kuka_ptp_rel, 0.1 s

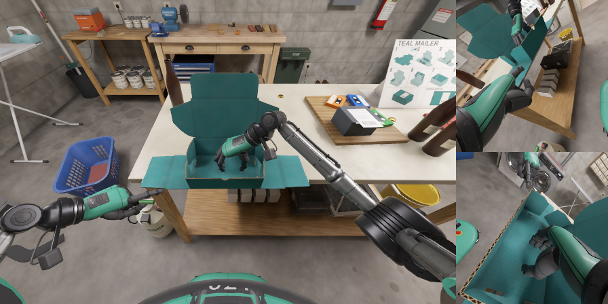R joints 40 24 -43 92 69 -79 -45, 451 -15 918, 0 1 -100, 4 100 1, 49, tips 15 15 125, 21 79 126, 4 80 126, -13 80 121, -28 82 109. L joints -39 36 26 129 82 -60 -54, 301 273 896, 14 -17 -98, -63 75 -22, 0, tips 32 -83 88, 26 -144 97, 6 -40 64, -10 -38 59, -21 -37 54. Torso joints 329. Base. Head 0 45. Camera 100 0 1385, 67 0 -74, 0 -100 0

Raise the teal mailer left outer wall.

R: PTP_REL {A1 0.03, A2 -0.04, A3 -0.01, A4 -0.09, A5 0.01, A6 0.00, A7 -0.04}
R: GRIP(45.5)
L: PTP_REL {A1 -1.86, A2 -3.34, A3 -1.56, A4 0.12, A5 -2.47, A6 3.37, A7 -0.42}
